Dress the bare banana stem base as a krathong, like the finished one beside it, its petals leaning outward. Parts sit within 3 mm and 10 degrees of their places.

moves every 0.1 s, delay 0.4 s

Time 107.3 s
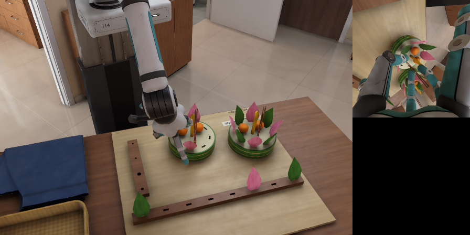C542 R499659419513584553582461541031t500477647i612463629m514519647r486519646l387463629e463541459

R532491496496517503500
R533492497496517503500
R534493497495518503500
R534493498495518503500
R535494499495517503500
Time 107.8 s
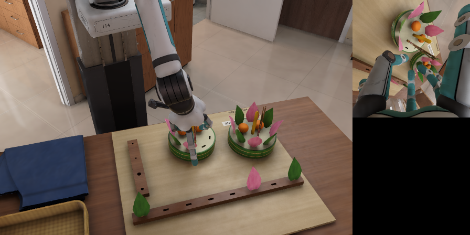C542 R515654414524588540594468514031t500477647i613463629m514519647r486519647l387463629e467537464

R535495499495517503500
R536495499495517502500
R535496499495517502500
R534497499495518502500
R534498498495518502500
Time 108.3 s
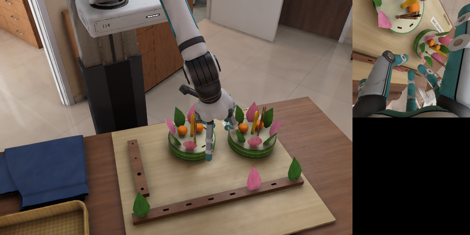C542 R537651412529593522595475482031t500477647i613463629m514519647r486519647l387463629e475534470

R533500498495517501500
R532502498495517501500
R531504496495518501500
R530505495495518500500
R528508495495517500500
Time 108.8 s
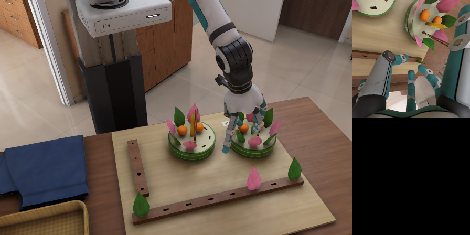C542 R557650411529596503585475454031t500477647i613463629m514519647r486519647l387463629e484535475

R527510495495517500500
R525513495494518500500
R523515494494518500500
R521518495494518499500
R519520495494517499500
